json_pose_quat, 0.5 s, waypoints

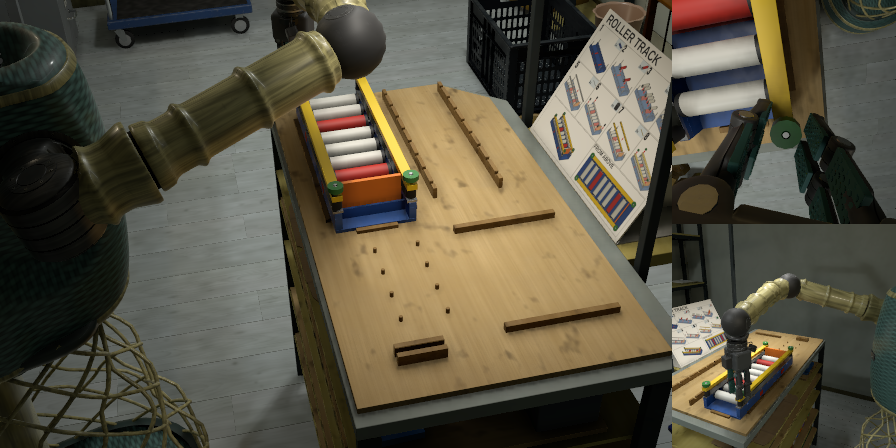R 674 271 121, 0 0 -100, -75 66 0, 36. Base. Camera 11 -1339 989, 33 73 -60, 89 -45 -5
{"arm": {"position": [0.674, 0.271, 0.121], "rotation": [0.002, -0.412, 0.911, -0.001], "gripper": 0.036}, "base": [0.000, 0.000, 0.000]}

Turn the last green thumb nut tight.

{"arm": {"position": [0.675, 0.271, 0.121], "rotation": [0.002, -0.410, 0.912, -0.001], "gripper": 0.000}}
